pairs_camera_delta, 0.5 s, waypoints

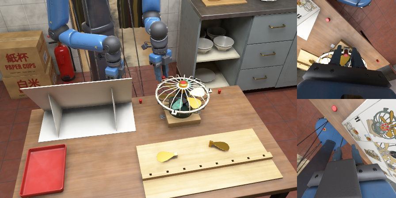R -152 -64 1288, 1 75 67, -34 63 -70, 32. L 63 -106 1247, 10 81 58, 77 -43 47, 32. Base. Camera 901, -1 -75 -67

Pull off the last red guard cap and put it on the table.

R: position x=+0 y=+0 z=+0 | L: position x=+0 y=-4 z=-4 rotation rx=-0.1 ry=+0.0 rz=+0.0 grip=-32 | base forward=+0 left=+0 turn_left=+0.0
